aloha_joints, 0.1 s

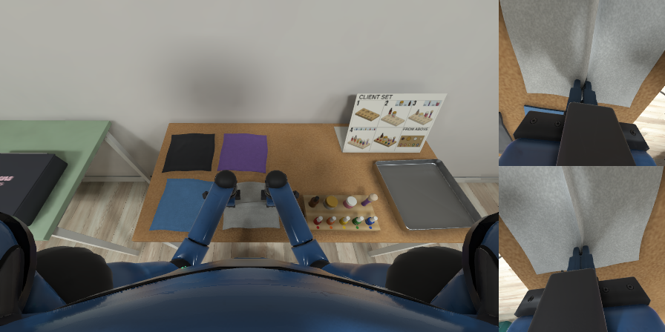R joints -20 -1 102 0 -100 -70, 407 -93 16, 1 1 -100, 100 2 1, 5. L joints -22 -1 101 0 -101 -67, 406 83 15, 0 0 -100, -100 -1 0, 8. Torso joints 715. Base. Head 0 58. Camera 97 0 827, 53 0 -85, 0 -100 0
[-0.386, -0.009, 1.764, 0.001, -1.756, -1.173, 0.08, -0.356, -0.021, 1.778, 0.004, -1.750, -1.229, 0.05, 0.715, 0.000, 0.000, 0.000, 0.000, 1.011]

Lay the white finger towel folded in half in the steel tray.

[-0.385, -0.012, 1.761, -0.002, -1.748, -1.174, 0.08, -0.356, -0.019, 1.774, 0.003, -1.753, -1.230, 0.04, 0.715, 0.000, 0.000, 0.000, -0.001, 1.011]
